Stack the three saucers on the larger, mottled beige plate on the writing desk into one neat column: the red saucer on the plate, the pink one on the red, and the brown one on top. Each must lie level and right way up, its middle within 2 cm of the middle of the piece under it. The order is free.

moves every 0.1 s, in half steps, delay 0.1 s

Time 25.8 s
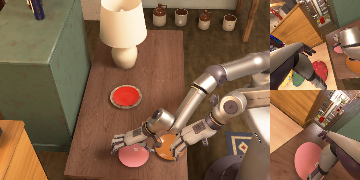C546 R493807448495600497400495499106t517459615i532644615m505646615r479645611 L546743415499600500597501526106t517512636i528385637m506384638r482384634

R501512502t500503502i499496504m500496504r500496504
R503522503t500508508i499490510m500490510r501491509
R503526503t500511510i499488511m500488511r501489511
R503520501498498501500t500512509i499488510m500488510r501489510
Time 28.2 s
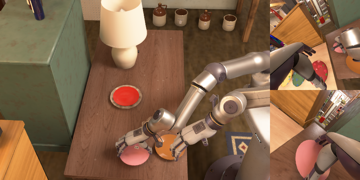C546 R493807448495600496400495498106t517478629i529619635m505620635r482618633 L546743415499600500597501526106t517512636i528385637m506384638r482384634

R500470500
R500472500
R500480500
hold
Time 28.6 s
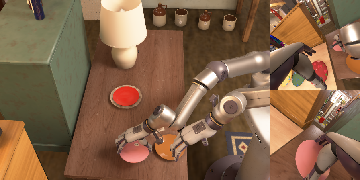C546 R493801448495600496400495498106t517478629i529619635m505620635r482618633 L546743415499600500597501526106t517512636i528385637m506384638r482384634

hold
hold
R500486509
R498474521
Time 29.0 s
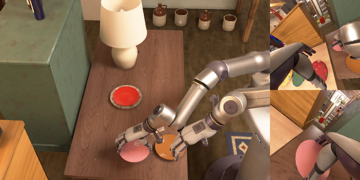C546 R494800448495600496400495498106t517478629i529619635m506620635r482618633 L546743415499600500597501526106t517512636i528385637m506384638r482384634

R494472549500504500500
R491482577500506500500
R487488598500510500500
R487494602500512500500
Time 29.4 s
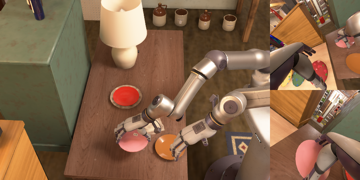C546 R492796458495600496400495501106t517478629i529619635m506620635r482618633 L546743415499600500597501526106t517512636i528385637m505384638r482384634

R487498607499512498500
R486500610499512498500
R487500609502512499500
R486498610502512499500
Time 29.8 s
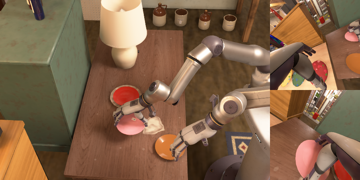C546 R489795484494600497401495511106t517478629i529619635m506620635r482618634 L546743415499600500597501526106t517512636i528385637m505384638r482384634

R486498605500512500500
R488500606500514500500
R487500609502514499500
R485498608501512497500
